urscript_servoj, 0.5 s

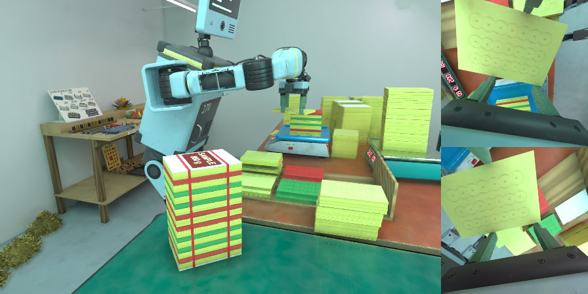R joints 118 9 -83 85 -85 101 12, 475 10 286, 0 -3 -100, 91 -41 1, 76. L joints 122 34 -88 102 -81 97 -46, 478 147 286, 1 2 -100, -91 41 0, 75. Torso joints 448. Base. Camera 559 -1209 464, -31 91 -27, 95 31 -2
servoj([2.0596, 0.1503, -1.4425, 1.4885, -1.4767, 1.7544, 0.2064]) # right
rq_move(79) # right
servoj([2.1326, 0.6021, -1.5387, 1.7796, -1.4081, 1.6875, -0.8076]) # left
rq_move(81) # left
set_torso([0.448])
set_base([0.000, 0.000, 0.0000])

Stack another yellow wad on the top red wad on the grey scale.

servoj([2.0599, 0.1487, -1.4393, 1.4912, -1.4759, 1.7491, 0.2088]) # right
servoj([2.1327, 0.6021, -1.5352, 1.7810, -1.4036, 1.6832, -0.8051]) # left
set_base([0.054, 0.007, 0.1873])
